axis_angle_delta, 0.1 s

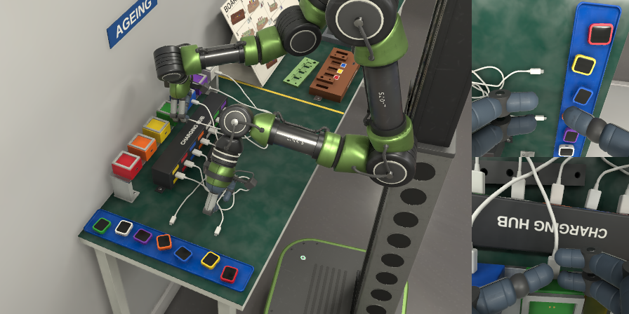R 538 -38 107, -5 8 -100, -6 99 8, 2, tips 0 -6 127, 12 12 133, -12 13 133. L 332 291 159, 8 -1 -100, 14 99 0, 22, tips 0 20 129, 12 -19 130, -12 -19 130. Base. Camera 36 1174 1292, 19 -67 -72, -96 -27 0

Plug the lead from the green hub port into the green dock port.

right position: 0.2 0.2 0.1; rotation: 0.36 -0.91 -0.20 0.7; gripper: 0.0; thumb: 0.0 0.4 -0.3; index: 0.0 -0.8 -0.4; middle: 0.0 -0.8 -0.5
left position: 0.2 0.0 -0.1; rotation: 0.35 0.93 -0.02 0.2; gripper: 2.2; thumb: 0.0 0.1 0.1; index: 0.0 0.0 0.0; middle: 0.0 0.0 0.0
